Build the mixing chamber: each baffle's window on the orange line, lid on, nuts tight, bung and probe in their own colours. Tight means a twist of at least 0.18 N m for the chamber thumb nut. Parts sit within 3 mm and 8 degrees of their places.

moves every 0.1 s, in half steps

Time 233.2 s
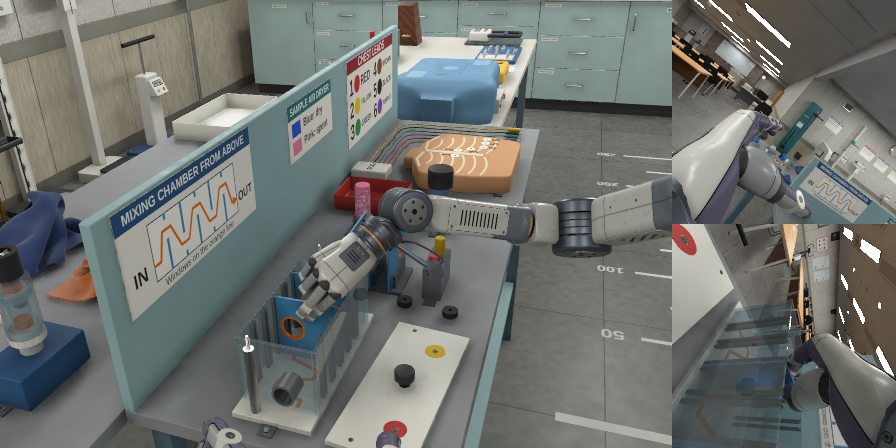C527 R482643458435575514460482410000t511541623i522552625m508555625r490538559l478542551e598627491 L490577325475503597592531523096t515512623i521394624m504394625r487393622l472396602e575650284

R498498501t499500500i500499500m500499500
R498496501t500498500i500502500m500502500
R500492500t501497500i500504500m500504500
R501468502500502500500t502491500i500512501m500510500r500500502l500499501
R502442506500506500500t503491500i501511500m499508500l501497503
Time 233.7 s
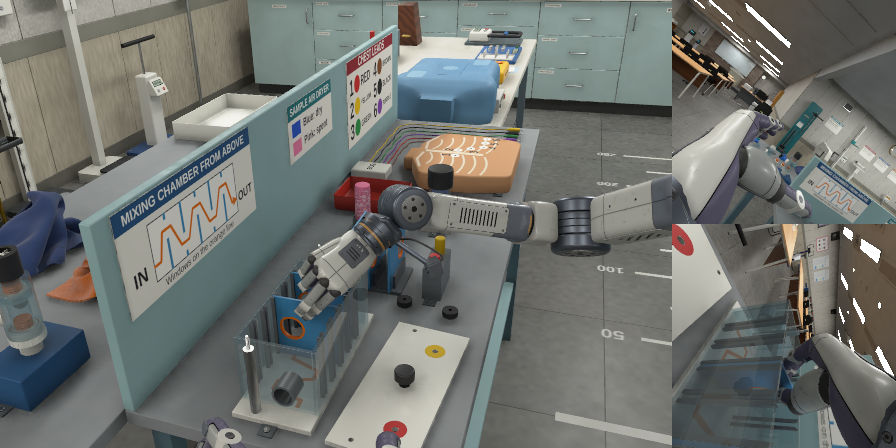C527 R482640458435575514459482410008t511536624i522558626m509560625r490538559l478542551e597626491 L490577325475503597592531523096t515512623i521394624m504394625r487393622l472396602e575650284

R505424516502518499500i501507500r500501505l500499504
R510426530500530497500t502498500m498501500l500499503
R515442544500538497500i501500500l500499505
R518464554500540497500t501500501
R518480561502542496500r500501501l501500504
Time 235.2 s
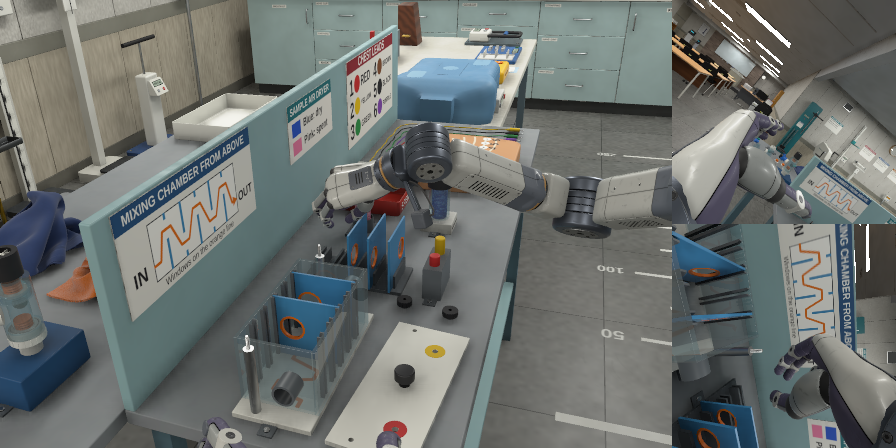C527 R496623502482577561402489485021t514529625i524565626m506565625r490540566l479539560e600620496 L490577325475503597592531523096t515512623i521394624m504394625r487393622l472396602e575650284

R518498567502542496500
R519500568502542496500
R519502568500542497500
R518516567500542497500
R514530562502540496500
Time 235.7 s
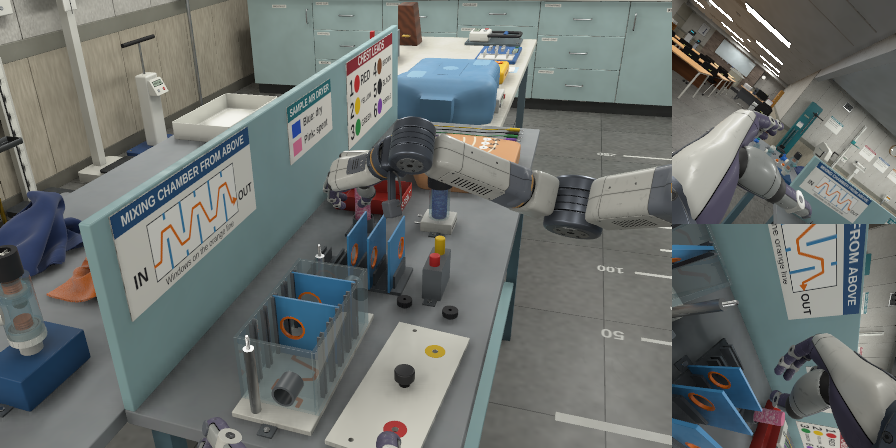C527 R501624520507577563403492521021t514529625i524565626m506565625r490540566l479539560e596620495 L490577325475503597592531523096t515512623i521394624m504394625r487393622l472396602e575650284

R511546544502528496500
R505548524502516499500
R502536506
hold
hold
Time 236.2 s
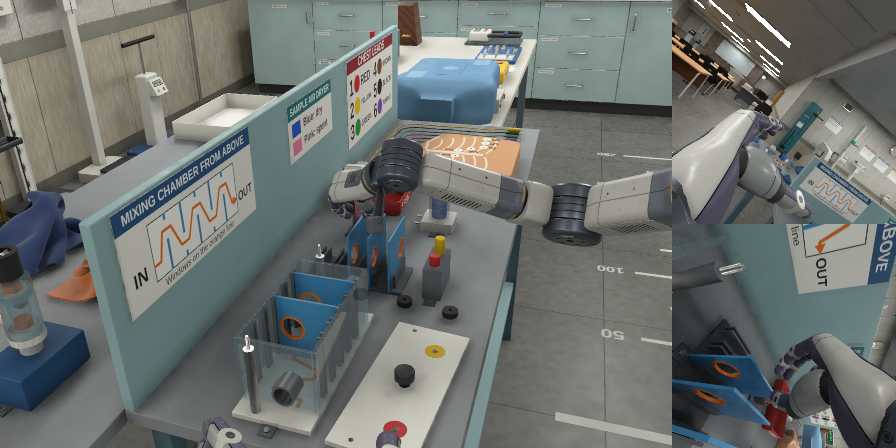C527 R503633526517577562407493535021t514529625i524565626m506565625r490540566l479539560e595622493 L490577325475504597592531523096t515512623i521394624m504394625r487393622l472396602e575650284

hold
R500526500t501506500i500495500m500496501
R500550503502500499500
R500556503t500506500i500494500m500495500
R500536503t500505500i500494500m500494500
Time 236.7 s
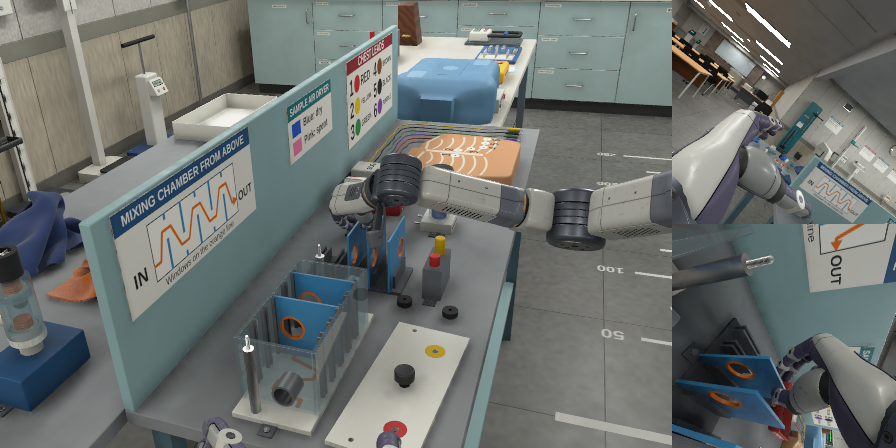C527 R503640526518576562406493535010t515535625i524560626m506561626r490540566l479539560e597624492 L490577325475503597592531523096t515512623i521394624m504394625r487393622l472396602e575650284

R500520500501500502500t500505500i500494500m500494500
Rt500505500i500494500m500494500
Rt500505500i500495500m500494500
Rt501507497i499496498m500497498
R500500500t502518492i498492496m499493495r500500498l500500498
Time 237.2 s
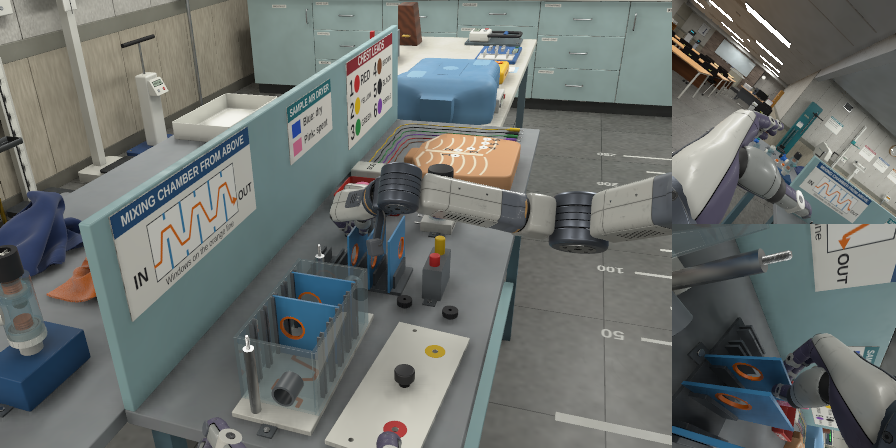C527 R503642526517576563407492535000t515538625i524553626m507554626r490540566l479539560e598625492 L490577324475503597592531523096t515512623i521394624m504394625r487393622l472396602e575650284

Rt503527487i497488494m499489493r500500497
Rt503527487i497487494m499488493l501500497
Rt503526488r500500497
Rr500500497l501500497
R500484500
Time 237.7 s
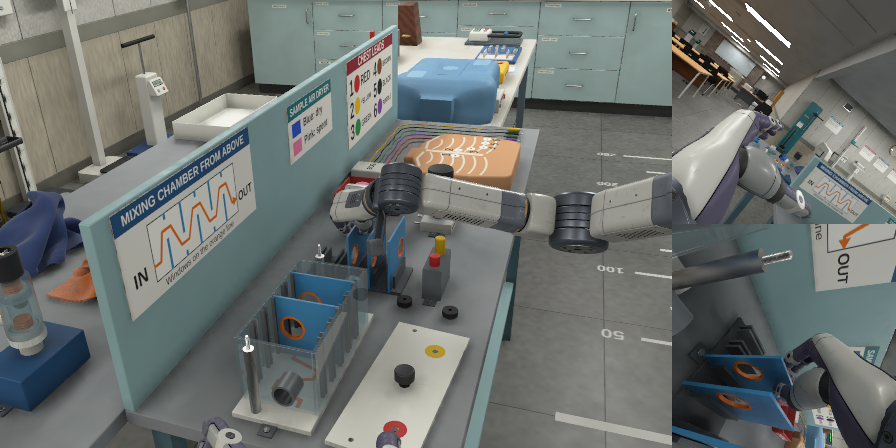C527 R503642526517576563407492535000t515540624i525553625m507554625r491540562l480539556e598625492 L490577325475503597592531523096t515512623i521394624m504394625r487393622l472396602e575650284

R500456500r499500497l500500498
R500426497500496500500l500500498
R500404493500488500500r500501497l500500498
R499402486500476500500
R497416480503466500500t504526488l500501498
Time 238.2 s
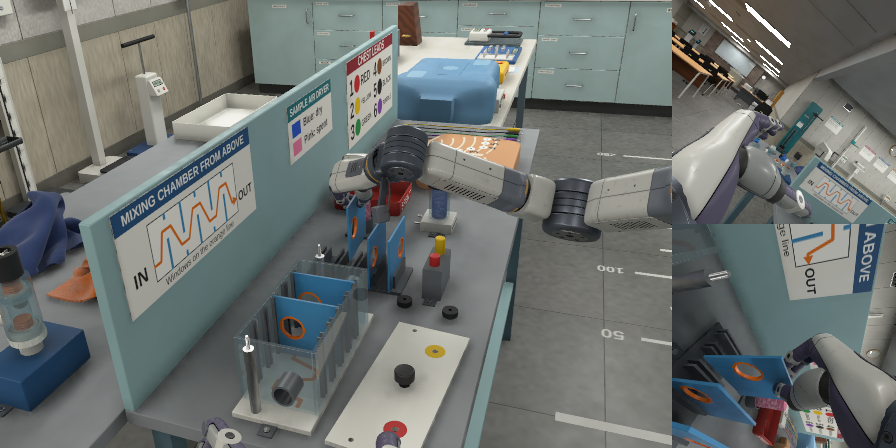C527 R502624524512576564404492527000t515540624i525553625m507554625r491541557l479540553e596619495 L490577325475503597592531523096t515512623i521394624m504394625r487393622l472396602e575650284

R497436472503460500500
R494446465503460500500r499501499
R492452456501458502500
R490458450502458503500r499501499l500501499
R489468446501458502500
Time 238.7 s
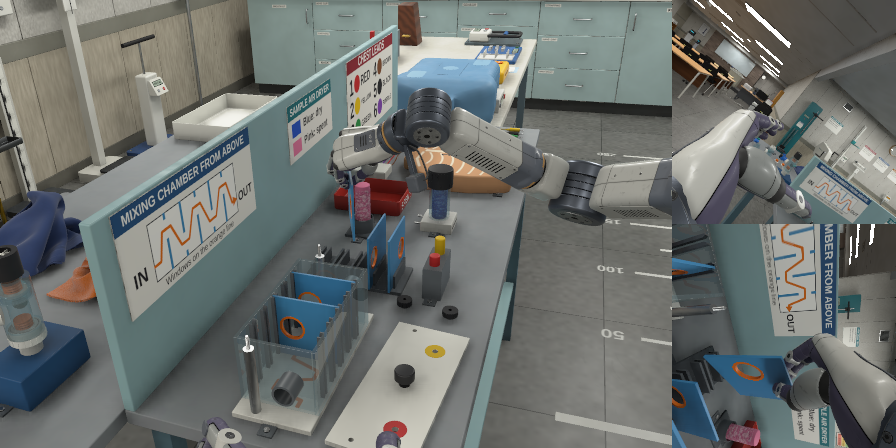C527 R500611516490574566401491495000t515540624i525553625m507554625r490542556l479541551e600614499 L490577325475503597592531523096t515512623i521394624m504394625r487393622l472396602e575650284

R488474444503460500500
R486480441503458500500
R484486439501458502500
R484488439501458502500
R486488438501458502500
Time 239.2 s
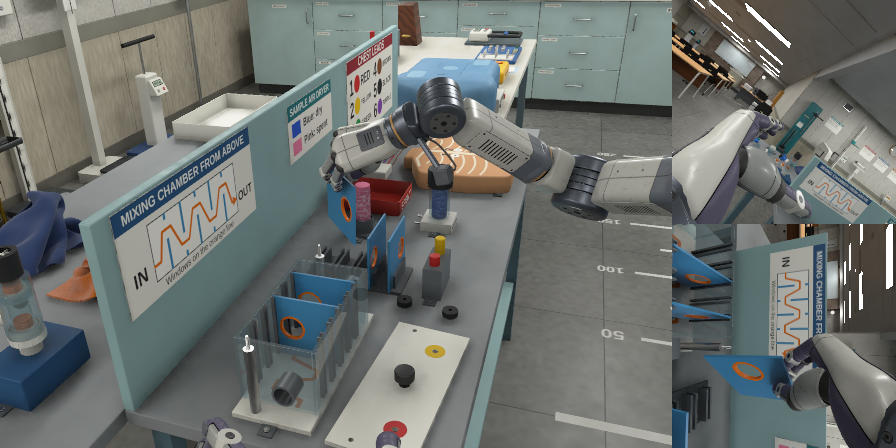C527 R495605500464572559411491456000t515540624i525553625m507554625r490542556l478541551e602613500 L490577325475503597592531523096t515512623i521394624m504394625r487393622l472396602e575650284

R486486441502458503500
R484486439502458503500
R486488441503460500500
R484488439503460500500
R484488442501458502500
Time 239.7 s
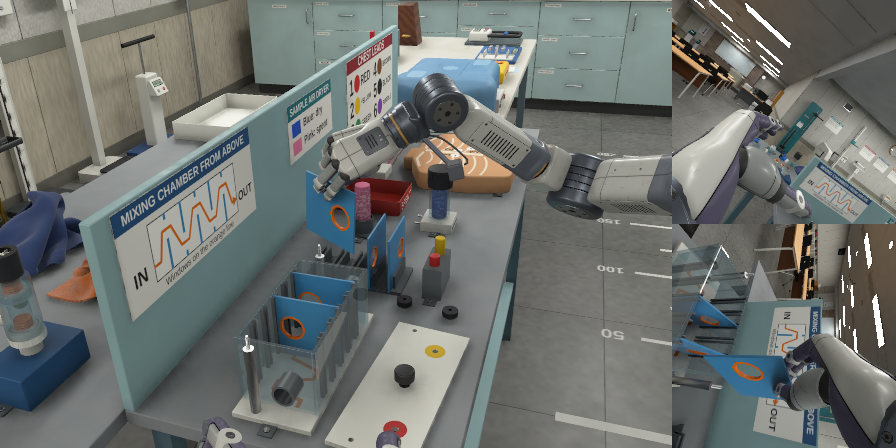C527 R491602484444570544432491428000t515540624i525553625m507554625r490542556l478541551e599612500 L490577325475503597592531523096t515512623i521394624m504394625r487393622l472396602e575650284

R483488440501458502500
R483496440503458500500
R483510440503458500500
R486530451501466502500
R491544472501478502500
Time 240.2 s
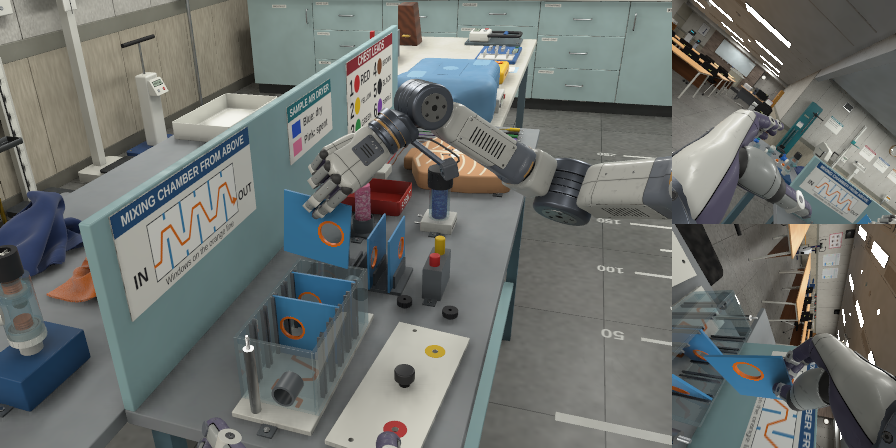C527 R486603468432569523461492408000t515540624i525553625m507554625r490542556l478541551e593613497 L490577325475503597592531523096t515512623i521394624m504394625r487393622l472396602e575650284

R498542487500488500500
R500524497
hold
hold
hold
